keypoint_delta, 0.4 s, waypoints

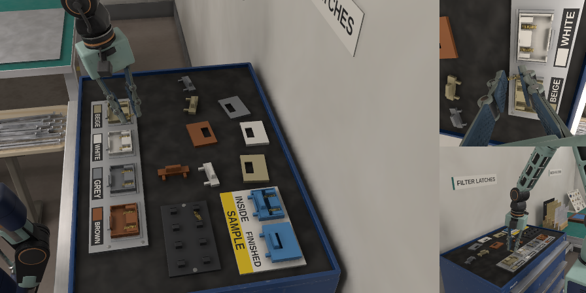R -190 659 844, 19 98 4, -87 19 -46, 23. Camera 716, 2 67 74, 100 -2 0

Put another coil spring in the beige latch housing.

R466505555508496490509498513
